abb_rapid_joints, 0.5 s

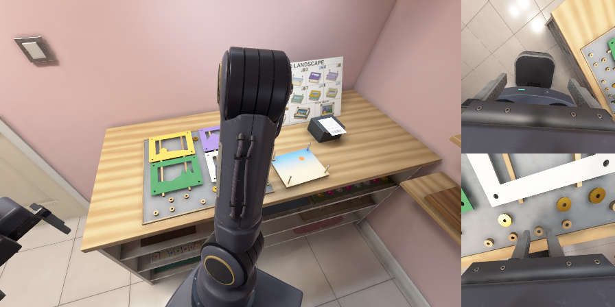R joints 5 5 -59 131 -10 28 4, 175 -443 47, 0 0 -100, -86 -52 0, 28. L joints -47 25 -5 86 -13 83 45, 377 -12 291, 0 0 -100, 0 -100 0, 110. Torso joints 479. Base. Head -64 48. Camera 6 -73 691, 29 -61 -74, -90 -43 0
T_ROB_R: MoveAbsJ [5.1,4.9,-58.9,131.4,-9.9,28.3,3.7], vmax, fine, tool0;
T_ROB_R: g_MoveTo 28.1;
T_ROB_L: MoveAbsJ [-46.8,25.0,-5.0,86.0,-12.7,83.0,45.2], vmax, fine, tool0;
T_ROB_L: g_MoveTo 110.0;
Set_torso [479.0];
Set_base [0.0,0.0,0.0];
Set_head [-64.5,47.7];

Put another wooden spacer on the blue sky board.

T_ROB_R: MoveAbsJ [9.6,8.3,-56.3,132.5,-3.4,24.6,-2.7], vmax, fine, tool0;
Set_base [0.0,0.1,0.0];
Set_head [-64.3,47.8];
